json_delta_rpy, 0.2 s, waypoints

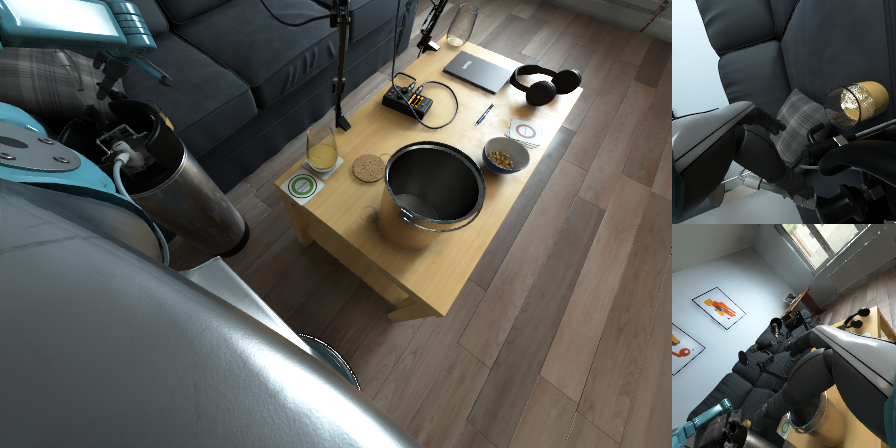R 534 -191 461, -26 96 -4, 96 26 -3, 96, tips 15 -12 123, 21 106 124, 4 106 125. L 330 824 190, -71 40 -58, -49 -87 0, 91, tips 15 7 125, 21 -98 127, 4 -101 125. Camera 274 39 554, 32 27 -91, 65 -76 0

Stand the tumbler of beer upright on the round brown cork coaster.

{"right": {"position": {"x": 0.2, "y": 0.0, "z": -0.2}}, "left": {"position": {"x": 26.0, "y": -12.0, "z": 2.0}, "grip": 1.00, "thumb": {"thumb_x": 0.1, "thumb_y": 2.1, "thumb_z": 0.1}, "index": {"index_x": 0.0, "index_y": -4.0, "index_z": -0.8}, "middle": {"middle_x": 0.0, "middle_y": -1.6, "middle_z": 0.0}}}
